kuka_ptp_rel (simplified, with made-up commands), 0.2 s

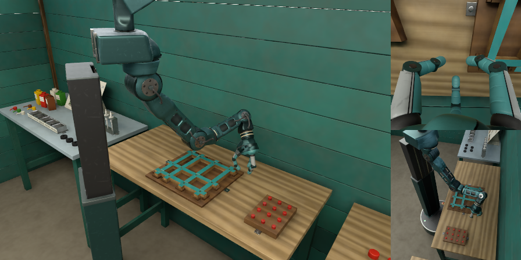R joints -10 33 72 -42 -109 -92, 552 12 89, 1 0 -100, 2 100 0, 47, tips 0 -32 152, 28 16 152, -27 16 152. Torso joints 775. Base. Camera -144 -968 836, 36 83 -43, 92 -39 2

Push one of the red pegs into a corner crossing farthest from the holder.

PTP_REL {A1 1.16, A2 -0.08, A3 0.00, A4 0.07, A5 0.81, A6 -0.81}
GRIP(45.4)
SET_thumb({thumb_x 0.0, thumb_y 2.0, thumb_z 0.0})
SET_index({index_x -2.0, index_y -1.3, index_z 0.0})
SET_middle({middle_x 1.5, middle_y -0.9, middle_z 0.0})
